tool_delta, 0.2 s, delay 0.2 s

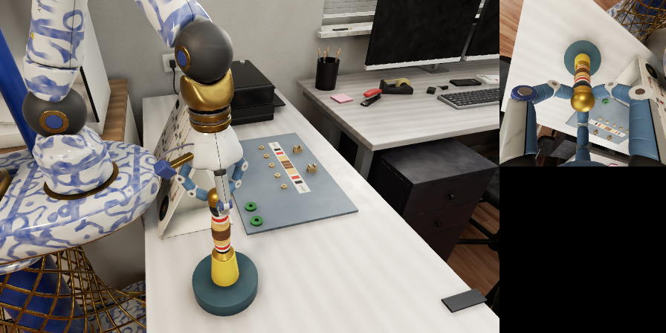R -59 362 413, 0 100 0, -31 0 95, 29, tips 0 -23 132, 20 11 133, -19 12 132. Base. Camera 607, -1 57 82, 100 1 0

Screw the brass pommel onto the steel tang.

R501500507500500500485t500506497i490495494m510495495 B500500500
